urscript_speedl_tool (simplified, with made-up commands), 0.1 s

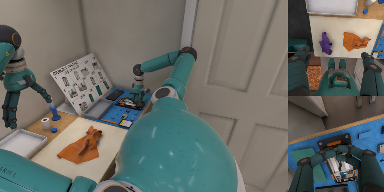R -23 637 995, 0 100 0, -53 0 -85, 0, tips 0 -9 130, 12 10 132, -12 6 130. L -372 350 491, 0 100 0, 34 0 94, 126, tips 0 75 145, 12 -74 147, -12 -74 147. Base. Camera 664, 1 50 86, 100 -2 0

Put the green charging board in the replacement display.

right: speedl(in_tool([0.000, 0.000, 0.000, 0.00, 0.00, 0.00]), a=5)
right: rq_move(255)
right: set_thumb([0.000, 0.000, 0.000])
right: set_index([0.000, 0.000, 0.000])
right: set_middle([0.000, 0.000, 0.000])
left: speedl(in_tool([0.000, 0.000, 0.000, 0.00, 0.00, 0.00]), a=5)
left: rq_move(0)
left: set_thumb([0.000, 0.000, 0.000])
left: set_index([0.000, 0.000, 0.000])
left: set_middle([0.000, 0.000, 0.000])
set_base([0.000, 0.000, 0.00])
